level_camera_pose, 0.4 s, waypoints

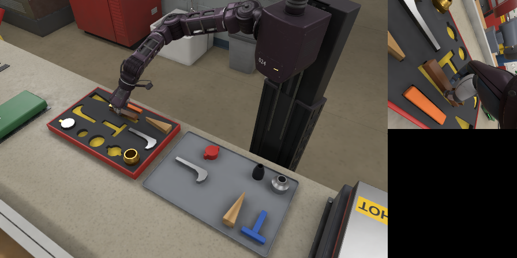R -295 791 847, -19 94 28, -51 15 -85, 10, tips 13 23 105, 13 54 105, 6 37 56, -8 34 50, -18 34 45. Base. Camera 849, 0 73 69, 100 0 0
R426698462481594528449515415010t500500500i500500500m500500500r500500500l500500500 B500500500

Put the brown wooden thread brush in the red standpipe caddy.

R426700462472593524448506415000t501506498i501493498
